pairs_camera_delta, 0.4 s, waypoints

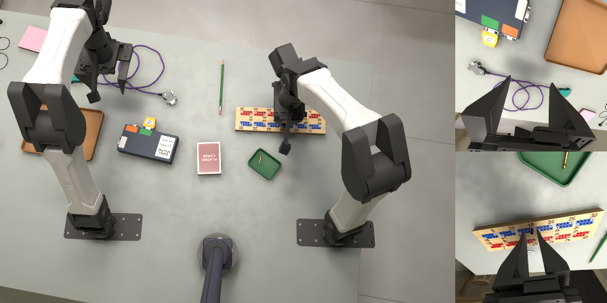R 154 -74 970, 1 15 99, -100 -1 1, 22. L -311 -162 928, -5 35 94, -99 -10 -2, 75. Camera 948, 0 -29 -96

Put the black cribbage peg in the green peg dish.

R: position x=-1 y=-1 z=+6 rotation rx=+0.0 ry=+0.0 rz=-0.2
